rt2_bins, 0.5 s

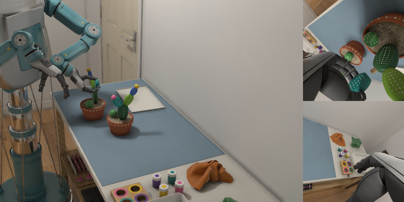R 464 -326 360, 0 0 -100, 100 0 0, 96, tips 15 -12 123, 21 106 124, 4 106 125. L 397 123 204, 62 75 -21, -54 61 59, 35, tips 15 -21 124, 23 -72 125, 6 -71 125. Base. Camera 1263 -1413 976, -31 84 -44, 93 36 3

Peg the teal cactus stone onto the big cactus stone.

0 128 128 128 128 128 128 0 128 128 128 128 128 128 128 128 128 127 128 126 135 129 135 201 128 128 128 128 128 128 128 128 128 128 128 128
